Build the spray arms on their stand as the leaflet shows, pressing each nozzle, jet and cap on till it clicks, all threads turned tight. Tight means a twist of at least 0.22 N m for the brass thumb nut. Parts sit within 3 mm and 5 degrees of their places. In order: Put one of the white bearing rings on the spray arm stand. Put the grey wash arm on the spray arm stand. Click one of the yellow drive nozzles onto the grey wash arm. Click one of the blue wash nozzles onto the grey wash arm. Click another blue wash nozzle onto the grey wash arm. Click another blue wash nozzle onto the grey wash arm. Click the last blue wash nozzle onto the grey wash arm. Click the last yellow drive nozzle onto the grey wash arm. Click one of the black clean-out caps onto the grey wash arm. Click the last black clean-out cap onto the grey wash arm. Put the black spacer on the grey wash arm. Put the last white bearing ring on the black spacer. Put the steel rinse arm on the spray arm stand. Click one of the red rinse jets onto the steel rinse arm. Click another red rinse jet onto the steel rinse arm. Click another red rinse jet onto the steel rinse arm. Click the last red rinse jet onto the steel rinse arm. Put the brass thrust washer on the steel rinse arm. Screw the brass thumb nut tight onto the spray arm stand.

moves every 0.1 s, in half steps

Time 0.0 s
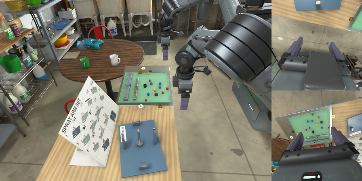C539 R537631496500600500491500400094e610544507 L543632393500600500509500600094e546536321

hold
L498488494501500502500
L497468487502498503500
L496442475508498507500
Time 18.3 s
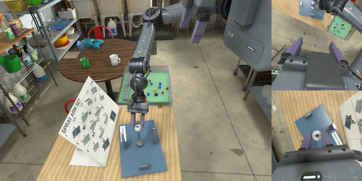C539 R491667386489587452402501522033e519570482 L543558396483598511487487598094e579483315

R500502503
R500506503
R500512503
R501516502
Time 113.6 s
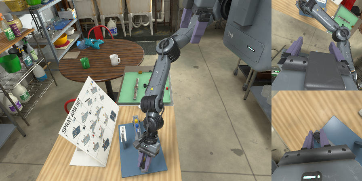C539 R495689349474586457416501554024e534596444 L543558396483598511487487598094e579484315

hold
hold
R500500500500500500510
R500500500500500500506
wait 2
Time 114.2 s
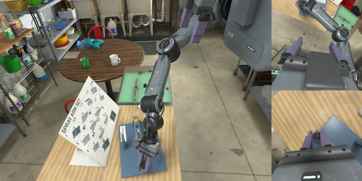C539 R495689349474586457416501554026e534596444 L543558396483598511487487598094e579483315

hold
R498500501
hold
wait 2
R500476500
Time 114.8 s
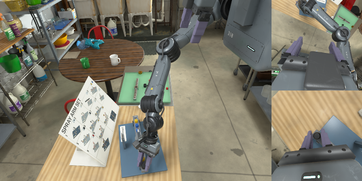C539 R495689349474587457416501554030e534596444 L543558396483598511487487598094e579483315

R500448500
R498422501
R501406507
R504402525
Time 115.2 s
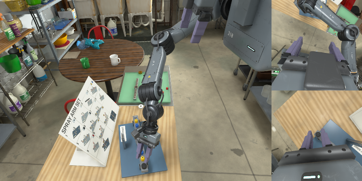C539 R495671350473586457416501554030e528590450 L543558396483598511487487598094e579483315

R504412548502500499510
R504442568502504499500
R506470576499510498500
R505492562499522496500
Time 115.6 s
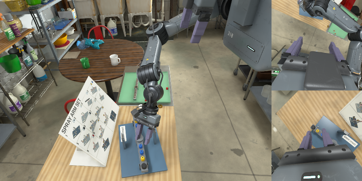C539 R496660365471586459419501559040e523585466 L543558396483598511487487598094e579483315

R503502546501532494500
R504506550499536496500
R505514575499536496500
R508518598499536496500
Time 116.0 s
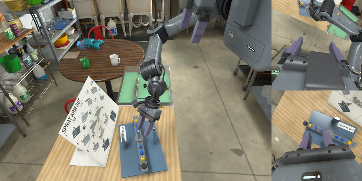C539 R497661379465587467438505578040e524588475 L543558396483598511487487598094e579483315

R508516605498536494500
R508516611498536494500
R508518611501534494500
R509518609501534494500
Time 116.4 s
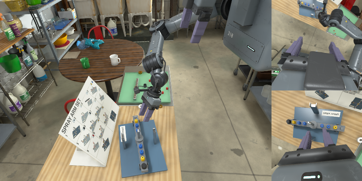C539 R499665403461589476461508592040e529591493 L543558396483598511487487598094e579483315

R511518608499536496500
R510518611499536496500
R510518611499534496500
R509518609501534494500
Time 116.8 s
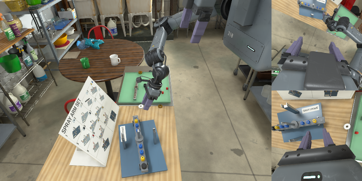C539 R501669427458590486487509599040e536591510 L543558396483598511487487598094e579483315

R509516609501536494500e536484566
R510516611499536496500e540480565
R512518613499536496500
R513518611499534496500
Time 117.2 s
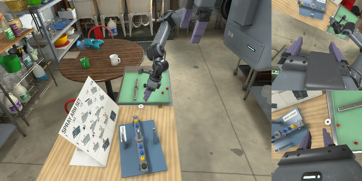C539 R503672449459591496512510599040e546587524 L543558396483598511487487598094e579483315

R511516608499534496500
R510518611499536496500
R512518610498536494500
R512516610498534494500
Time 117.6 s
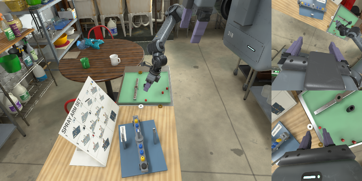C539 R506676476464593506541510591040e557582536 L543558396483598511487487598094e579483315

R510516611499534496500
R513518611501536494500
R514516609501536494500
R514516609499536496500
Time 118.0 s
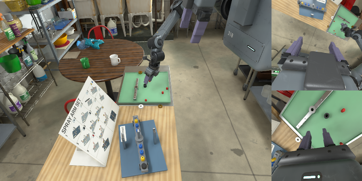C539 R508680500470594515564508576040e566576544 L543558396483598511487487598094e579483315

R512516610499536496500
R515516610499534496500
R514516609499534496500
R514516609499536496500
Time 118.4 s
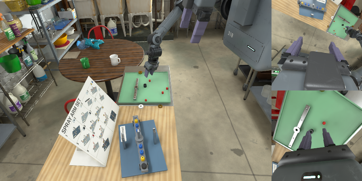C539 R512683525478595521583506556040e572571548 L543558396483598511487487598094e579483315

R512516607499536496500
R514516609499534496500
R515516607499534496500e502490503
R515514607499536496500
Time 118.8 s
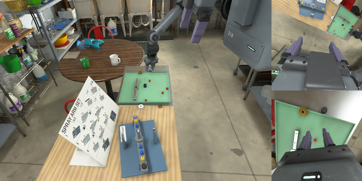C539 R515687549488596525595504532040e575569550 L543558396483598511487487598094e579483315

R513514604499534496500
R513516591499532496500
R510516571499528496500
R506526546500518497500
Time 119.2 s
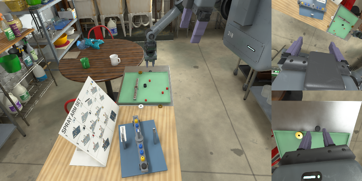C539 R517691567497597526600501509040e573571549 L543558396483598511487487598094e579483315

R504536528
R503526513
hold
hold
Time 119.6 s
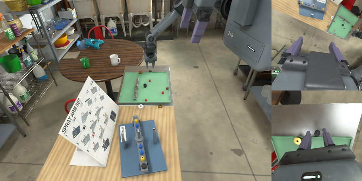C539 R517695570497597526600501508040e571575547 L543558396483598511487487598094e579483315

hold
R499520498
R499538498
R499544496
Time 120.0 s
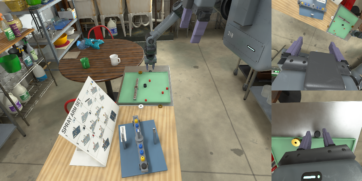C539 R517700569497597526600501508040e570578545 L543558396483598511487487598094e579483315

R499538498
R500526500
R500514500
hold
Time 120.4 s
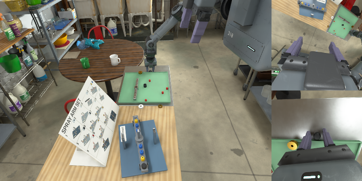C539 R517705569497597526600501508040e568582543 L543558396483598511487487598094e579483315

hold
R500500500500500500460
hold
hold
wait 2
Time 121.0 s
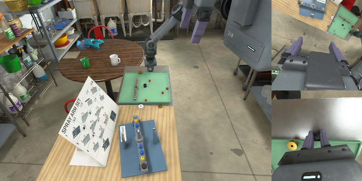C539 R517705569497597526600501508024e568582543 L543558396483598511487487598094e579483315

hold
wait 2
R499478498
R498458494500498500500
R492458471500494500500
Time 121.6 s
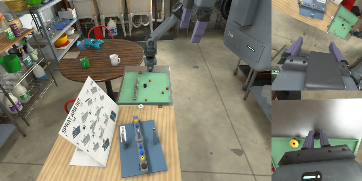C539 R517701569497596526600501509024e569579545 L543558396483598511487487598094e579483315

R485470438500488500500
R481482414500482500500
R478488403499480498500
R475488400499480498500
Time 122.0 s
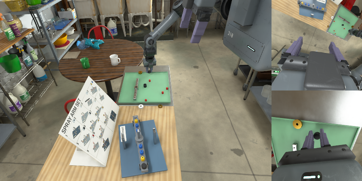C539 R513696552494597525598501521024e569576546 L543558396483598511487487598094e579483315

R474488398500480500500
R477490399500480500500e473508485
R477490399500480500500
R475490400500480500500
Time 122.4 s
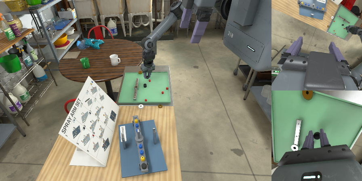C539 R508693532491597524594501534024e564578543 L543558396483598511487487598094e579483315

R477490399500480500500
R477490399500478500500
R475490400500478500500
R475490400500480500500
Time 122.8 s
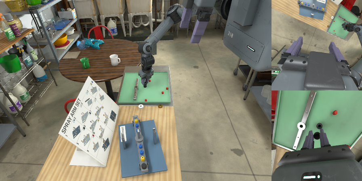C539 R503691507486596522586501550024e557583536 L543558396483598511487487598094e579483315

R477488399500480500500
R477490399500480500500e455518452
R475490400500480500500e452514448
R477488399500480500500
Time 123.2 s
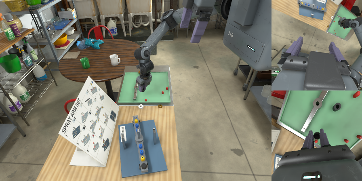C539 R497688485483596520578501563024e547587526 L543558396483598511487487598094e579483315

R477488399500480500500
R477490399500480500500
R477490399500480500500
R477488399500480500500
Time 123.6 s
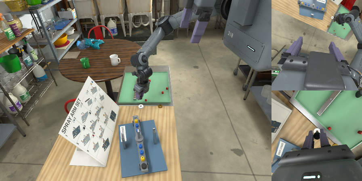C539 R492686463480596517567501574024e538591512 L543558396483598511487487598094e579483315

R477488399500480500500
R477490399500480500500
R478490400500478500500
R478490410498478501500
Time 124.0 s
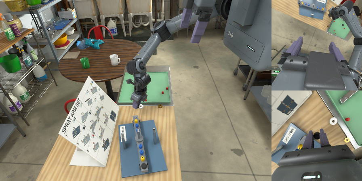C539 R487684440478596514554501584024e531593495 L543558396483598511487487598094e579483315

R483496422498482501500
R488514449500490500500
R494528469500496500500
R499524488
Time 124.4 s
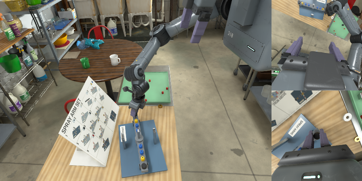C539 R485686428476596511546501589024e528594484 L543558396483598511487487598094e579483315

hold
hold
hold
R499502498
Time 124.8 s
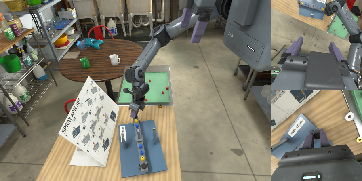C539 R485687427476596511546501589024e529594484 L543558396483598511487487598094e579483315

R497506500
R498510501
R501512502
R501512502
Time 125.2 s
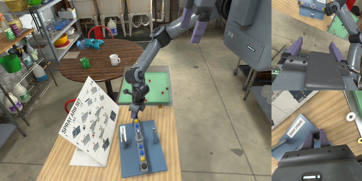C539 R484689428476596511546501589024e529595483 L543558396483598511487487598094e579483315

R500510500
R500506500
hold
R503504500
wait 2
R504510502
R507516502
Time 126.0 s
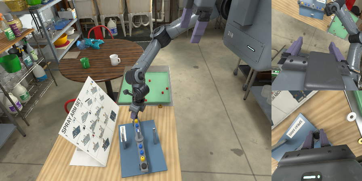C539 R484690428476596511546501589024e529595483 L543558396483598511487487598094e579483315

R509522505
R512526506
R512526506
R511524504
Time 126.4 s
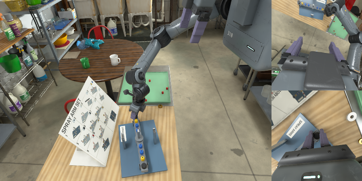C539 R484690428475596511546502589024e530596484 L543558396483598511487487598094e578483315

R507514502
R503504500
R502500499
hold
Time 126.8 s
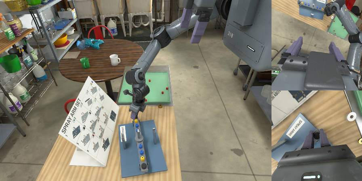C539 R484690428476596511546501589024e529596483 L543558396483598511487487598094e579483315

hold
R500500500500500500510
R500500500500500500506
hold
hold
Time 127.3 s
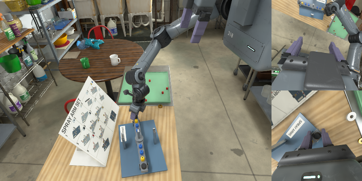C539 R484690428476596511546501589034e529596483 L543558396483598511487487598094e579483315

hold
hold
hold
hold
R500478503
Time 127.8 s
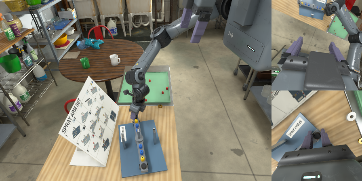C539 R484690428476596511546501589030e529596483 L543558396483598511487487598094e579483315

R503454510500500500509
R505446536500498500500
R512454564501496502500e502472572
R516476579502488506500
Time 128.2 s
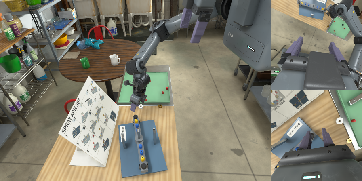C539 R486679437474596511544501590039e529591493 L543558396483598511487487598094e579483315

R517498583502482509500
R520510594503480510500
R520510601502482509500
R521510605503484508500
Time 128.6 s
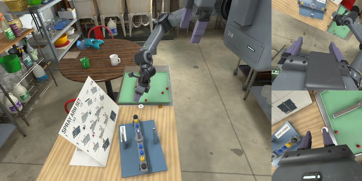C539 R490681458466594509531502595039e538587515 L543558396483598511487487598094e579484315

R520510604503484508500
R521512602502484509500
R523512604502484509500
R521510605502484509500
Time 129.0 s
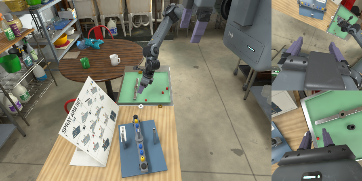C539 R495683478460592507520502598039e552581534 L543558396483598511487487598094e579484315

R520510604502482509500
R520510604502482509500
R521510602502484509500
R519510596503484510500
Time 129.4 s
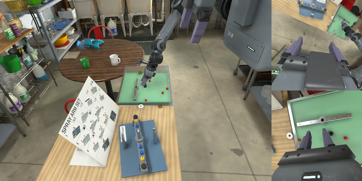C539 R500685504453588502506501600039e568573546 L543558396483598511487487598094e579484315

R515512582503484510500
R511524557501490507500
R506534531e498508497
R503526510e488506494
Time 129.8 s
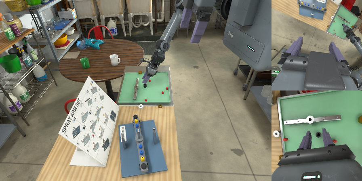C539 R502691515450586500500500600039e573571549 L543558396483598511487487598094e579483315

R500508503500500500500e492502496
hold
hold
R500520500
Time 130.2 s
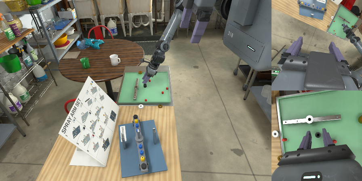C539 R502692515450586500500500600039e572571548 L543558396483598511487487598094e579483315

R500538500
R502544499
R500538500
R501526502
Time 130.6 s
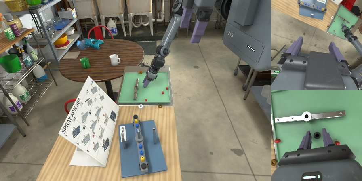C539 R502700515450586500500500600039e569576545 L543558396483598511487487598094e579483315

R500514500
hold
hold
R500500500500500500480
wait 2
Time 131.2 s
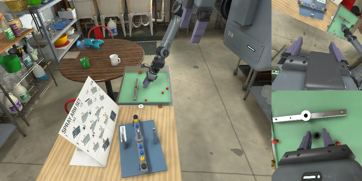C539 R502702515450586500500500600039e568578545 L543558396483598511487487598094e579483315

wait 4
R500500500500500500495
hold
hold
R499476496
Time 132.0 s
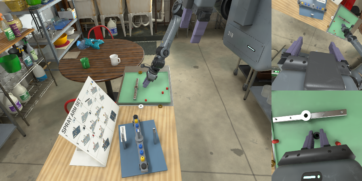C539 R502702515450586500500500600023e568578545 L543558396483598511487487598094e579483315

R498456484
R495452461500496500500
R492458431500492500500
R490466409500490500500
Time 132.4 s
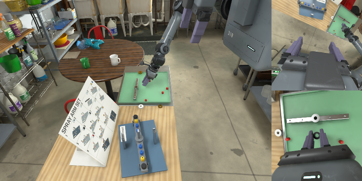C539 R501693509450586499498500600023e569574546 L543558396483598511487487598094e579483315

R489470397500488500500
R489472395500488500500
R489474395499488498500
R489474395499488498500e454514470
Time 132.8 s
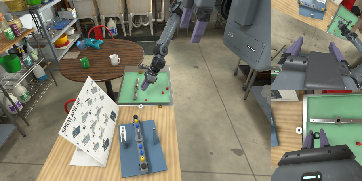C539 R499686484450586494488501599023e563577542 L543558396483598511487487598094e579483315

R489472395500488500500
R489472395500490500500
R489474395500490500500
R489474395500488500500
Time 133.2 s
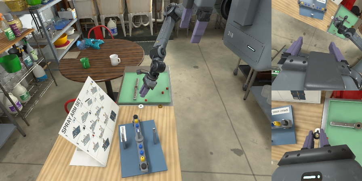C539 R497680464451586490481501598023e552581534 L543558396483598511487487598094e579483315

R489472395500488500500
R489472395500488500500
R489472395500490500500e444514432
R491474393500490500500
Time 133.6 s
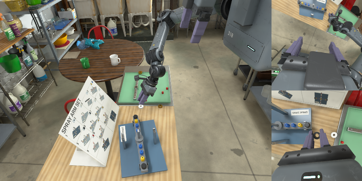C539 R494674437452586485471501596023e541585520 L543558396483598511487487598094e579483315

R490474396500488500500
R490472396500488500500
R490472396500490500500
R489472395500490500500
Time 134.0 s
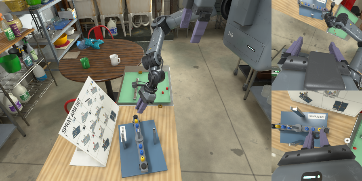C539 R492668414453586481463501593023e531588502 L543558396483598511487487598094e579483315

R490474396500488500500
R491474401500488500500
R490478409500488500500
R492502435
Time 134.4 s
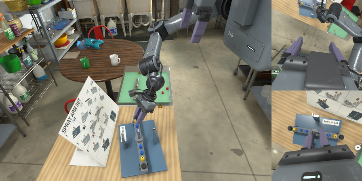C539 R490662392455586477455500589023e526589483 L543558396483598511487487598094e579483315

R497524464
R502522486
hold
hold
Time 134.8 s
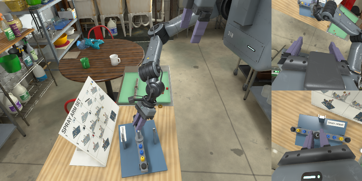C539 R490666387455586477454500589023e526590479 L543558396483598511487487598094e579483315

hold
R500504500
R498508501
R501512502
